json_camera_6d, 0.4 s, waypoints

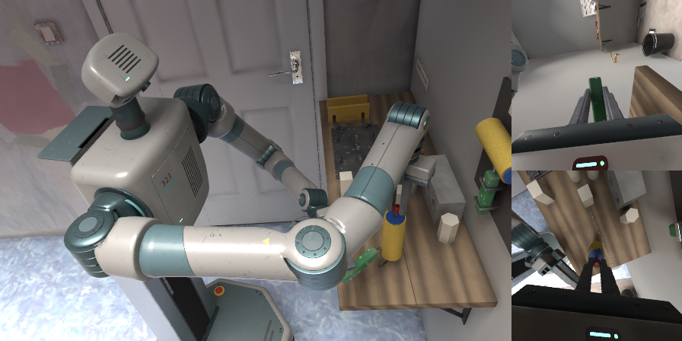R 346 89 981, 16 73 67, 80 31 -52, 17. L 238 249 1010, 25 62 -74, 16 73 66, 29. Base. Camera 997, -16 -72 -67
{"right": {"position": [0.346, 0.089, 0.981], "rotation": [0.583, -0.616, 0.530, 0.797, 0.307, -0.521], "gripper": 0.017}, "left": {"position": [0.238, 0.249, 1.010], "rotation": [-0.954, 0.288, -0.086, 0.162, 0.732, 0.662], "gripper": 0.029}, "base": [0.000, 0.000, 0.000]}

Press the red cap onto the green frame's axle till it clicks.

{"right": {"position": [0.347, 0.095, 0.992], "rotation": [0.584, -0.611, 0.534, 0.795, 0.299, -0.528], "gripper": 0.009}, "left": {"position": [0.238, 0.249, 1.010], "rotation": [-0.954, 0.289, -0.084, 0.163, 0.732, 0.662], "gripper": 0.020}, "base": [0.000, 0.000, 0.000]}
